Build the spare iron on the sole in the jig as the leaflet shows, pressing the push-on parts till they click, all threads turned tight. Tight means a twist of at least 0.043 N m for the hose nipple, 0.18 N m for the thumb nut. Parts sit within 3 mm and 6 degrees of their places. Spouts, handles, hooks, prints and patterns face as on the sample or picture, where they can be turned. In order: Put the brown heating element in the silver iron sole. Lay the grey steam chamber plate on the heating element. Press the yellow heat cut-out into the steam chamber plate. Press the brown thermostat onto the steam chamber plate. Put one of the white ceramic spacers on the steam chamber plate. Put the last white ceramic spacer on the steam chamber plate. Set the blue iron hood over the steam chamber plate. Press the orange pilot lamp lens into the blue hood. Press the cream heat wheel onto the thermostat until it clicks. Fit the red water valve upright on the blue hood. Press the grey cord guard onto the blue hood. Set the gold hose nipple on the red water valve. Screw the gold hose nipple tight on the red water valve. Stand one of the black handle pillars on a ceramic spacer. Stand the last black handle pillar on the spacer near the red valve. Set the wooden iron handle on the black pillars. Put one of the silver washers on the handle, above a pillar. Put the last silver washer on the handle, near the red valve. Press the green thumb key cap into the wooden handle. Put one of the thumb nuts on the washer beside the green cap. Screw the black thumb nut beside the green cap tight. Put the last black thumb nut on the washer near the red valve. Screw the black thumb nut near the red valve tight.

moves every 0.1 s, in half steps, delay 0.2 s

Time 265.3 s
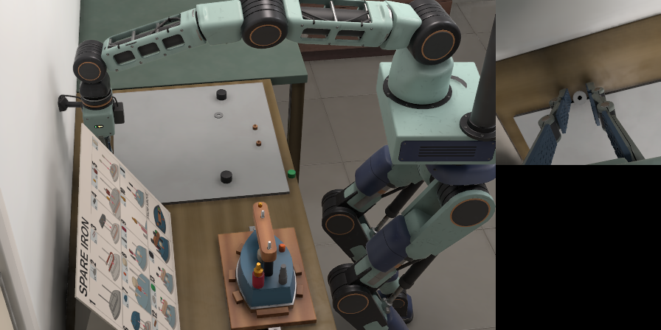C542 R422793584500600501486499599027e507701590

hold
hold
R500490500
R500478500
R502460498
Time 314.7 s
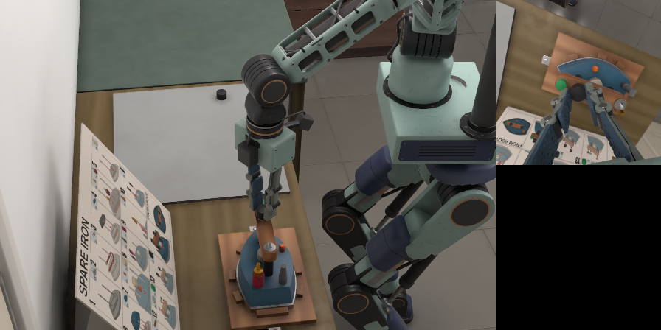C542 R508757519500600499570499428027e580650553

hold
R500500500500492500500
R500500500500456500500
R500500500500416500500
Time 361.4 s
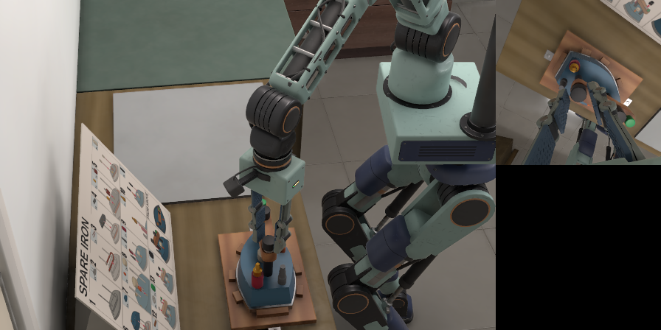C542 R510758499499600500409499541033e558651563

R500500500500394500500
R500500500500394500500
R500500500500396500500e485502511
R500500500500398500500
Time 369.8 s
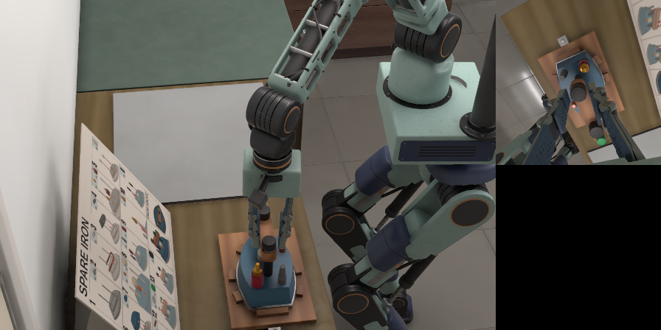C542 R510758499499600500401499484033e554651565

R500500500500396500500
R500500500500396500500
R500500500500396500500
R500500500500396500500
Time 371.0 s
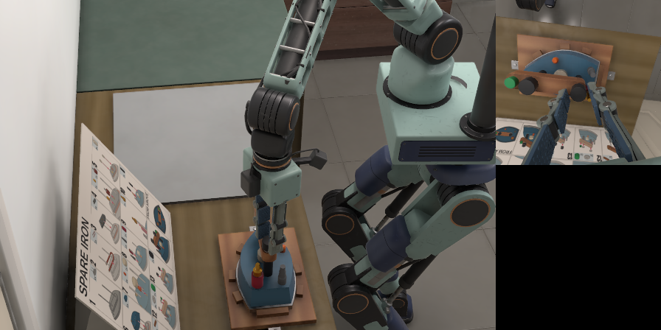C542 R510758499499600500550501414033e544654573

hold
hold
hold
R500500500500508500500
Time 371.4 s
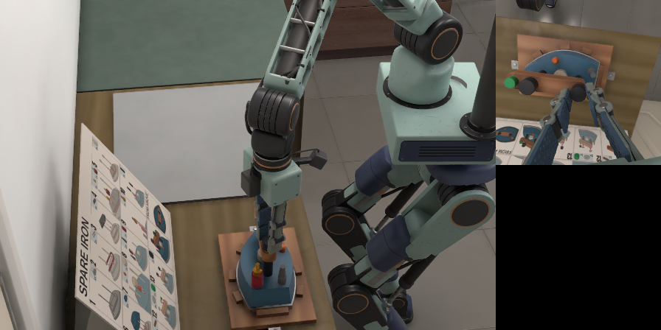C542 R510758499499600500550501413025e544654573

R500500500500544500500
R500500500500582500500
R500500500500600500500
R500500500500604500500
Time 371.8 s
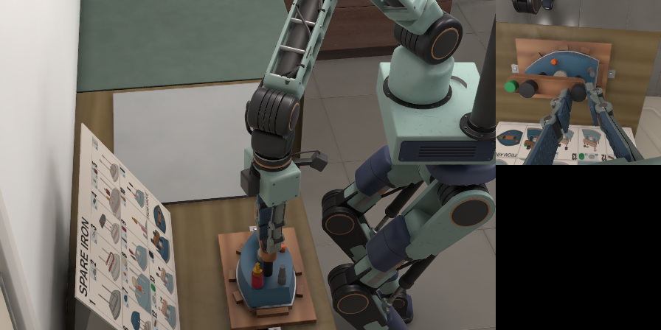C542 R510758499499600500530500405025e545654571

R500500500500606500500
R500500500500604500500
R500500500500604500500
R500500500500604500500
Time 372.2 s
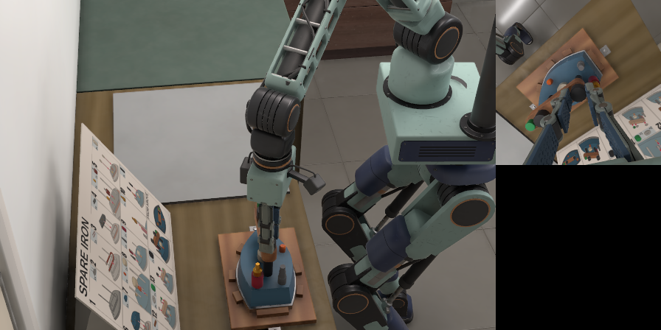C542 R510758499500600500454500411025e550652568

R500500500500604500500
R500500500500602500500e527496483
R500500500500604500500
R500500500500606500500
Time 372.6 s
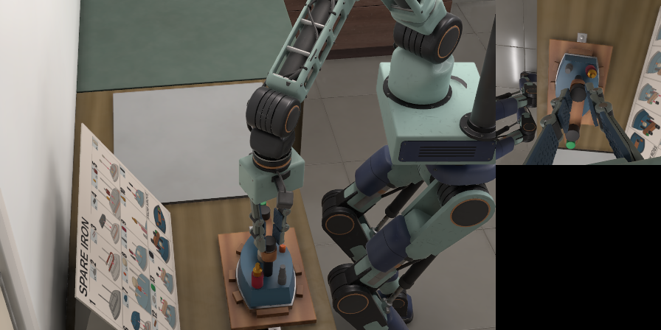C542 R510758499500600500405500469025e555652565

R500500500500606500500
R500500500500606500500
R500500500500604500500
R500500500500604500500
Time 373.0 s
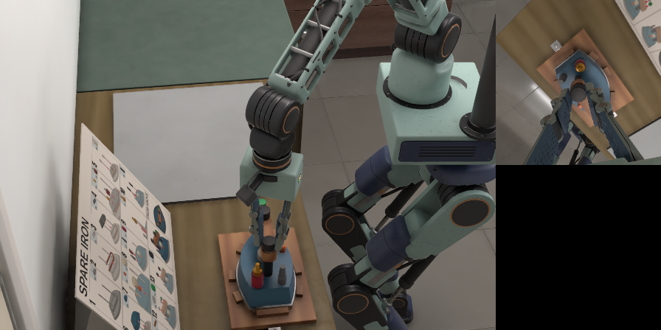C542 R510758499500600500411500545025e559651562

R500500500500604500500
R500500500500604500500
R500500500500604500500
R500500500500602500500e524502482
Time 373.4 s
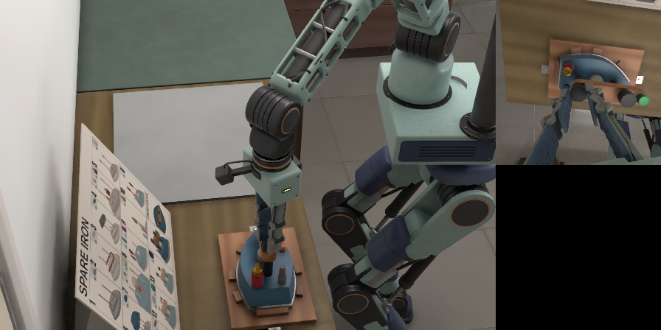C542 R510758499500600500468500595025e563652559

R500500500500604500500
R500500500500602500500
R500500500500606500500
R500500500500604500500
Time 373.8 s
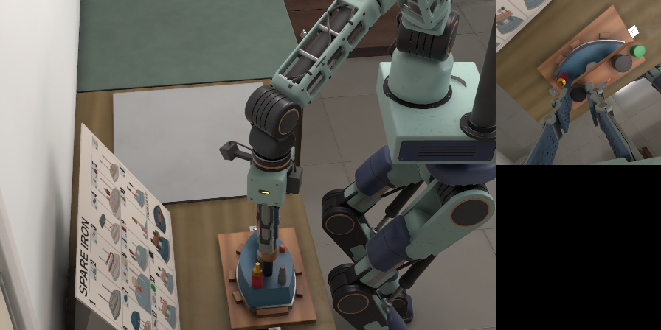C542 R510758499500600500544500590025e568653555

R500500500500602500500
R500500500500602500500
R500500500500604500500
R500500500500606500500e526514477
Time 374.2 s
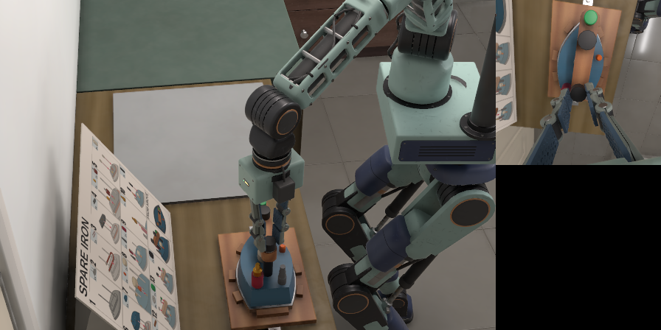C542 R510758499500600500594500534025e572654551

R500500500500604500500
R500500500500596500500
R500500500500560500500
R500500500500522500500
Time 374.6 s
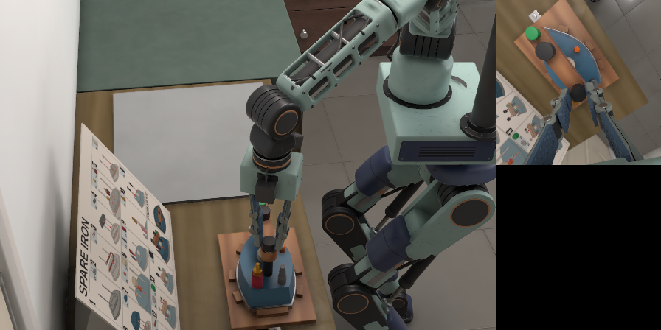C542 R510758499500600500590500457025e577657547

R500500500500504500500
hold
R500500500500498500510
R500500500500500500508
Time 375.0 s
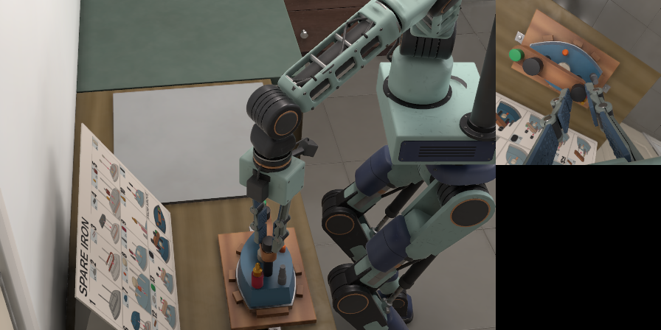C542 R510758499500600500581500442025e577657547

hold
hold
R500500500500492500500
R500500500500456500500
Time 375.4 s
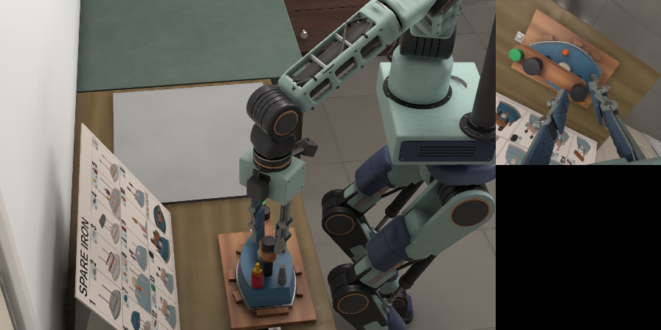C542 R510758499500600500581500442035e577657547

R500500500500418500500
R500500500500398500500
R500500500500394500500
R500500500500396500500
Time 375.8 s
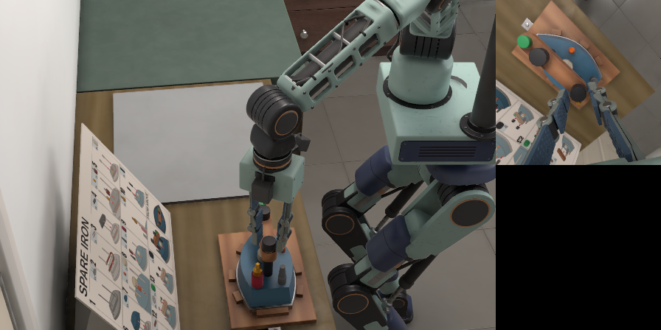C542 R510758499500600500598500479033e574655549

R500500500500396500500
R500500500500394500500
R500500500500396500500
R500500500500396500500
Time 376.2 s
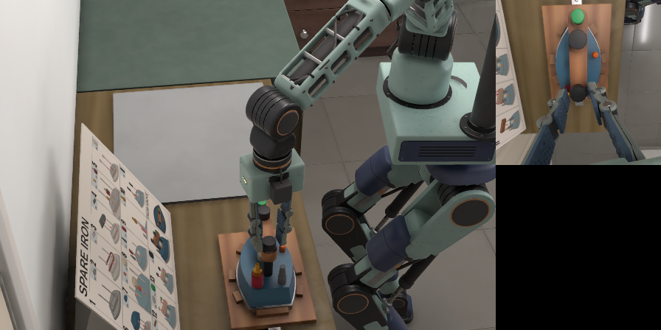C542 R510758499500600500584500554033e569653554

R500500500500398500500e485496511
R500500500500396500500
R500500500500396500500
R498500500500396500500
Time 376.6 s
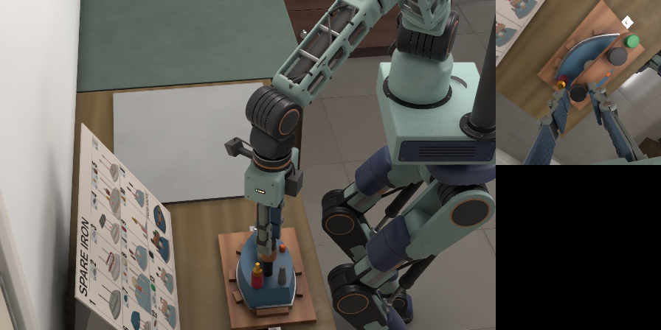C542 R510758499500600500522500598033e565652557

R500500500500398500500
R500500500500396500500
R500500500500396500500
R500500500500396500500
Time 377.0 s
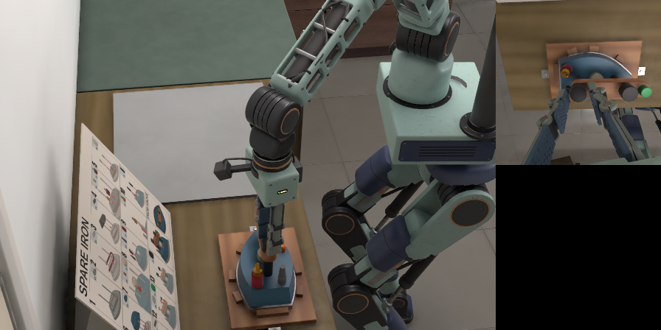C542 R510758499499600500447500585033e561651560

R500500500500398500500
R500500500500396500500
R500500500500396500500
R500500500500394500500e485500511
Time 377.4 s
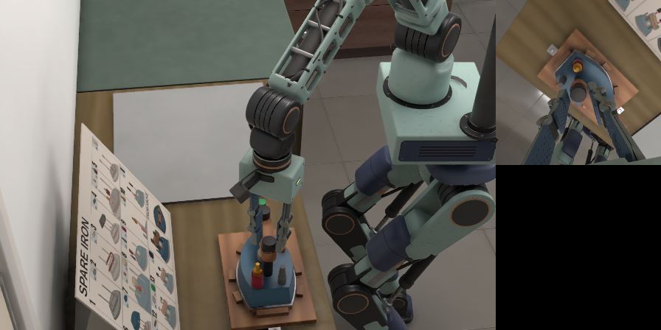C542 R510758499499600500403499523033e556651564

R500500500500398500500
R502500500500398500500
R500500500500396500500
R500500500500396500500
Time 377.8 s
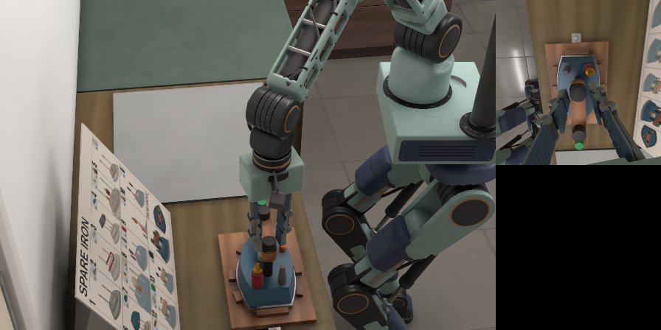C542 R510758499500600500415500448033e552652567

R498500500500396500500
R498500500500398500500
R500500500500398500500
R500502500500396500500
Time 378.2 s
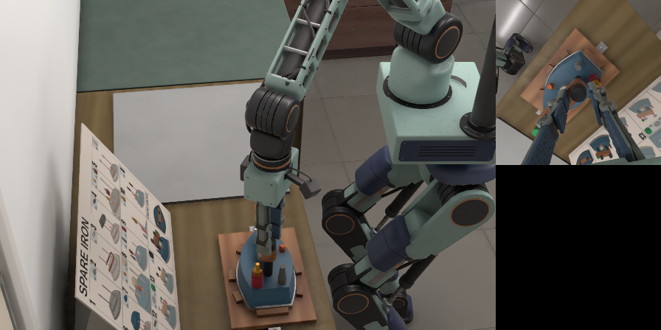C542 R510758499500600500476500403033e547653570

R500500500498404500500
R500500500498438500500
R500500502500476500500
hold
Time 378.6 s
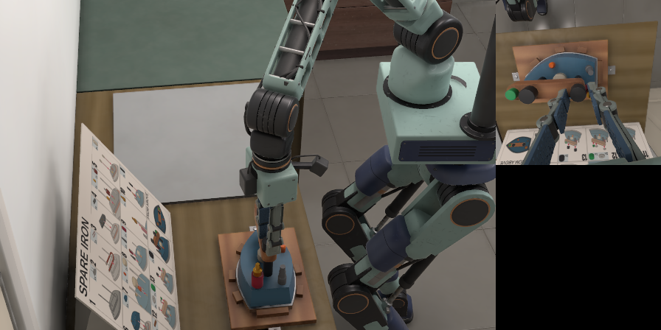C542 R510758499500600500546500411033e543654573

hold
R500500500500502500482
hold
hold
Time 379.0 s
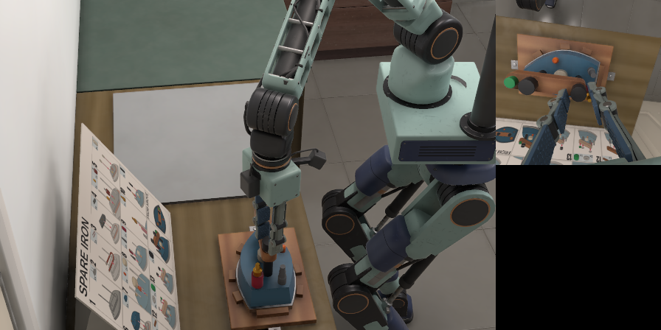C542 R510758499500600500550500413033e543655573

R500500500
R500500500500508500500
R500500500500544500500
R500500500500582500500
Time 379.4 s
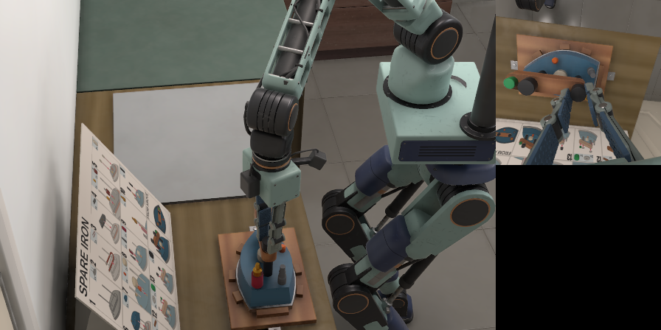C542 R510758499500600500549500413024e543654573

R500500500500598500500
R500500500500602500500e528490481
R500500500500604500500
R500500500500604500500
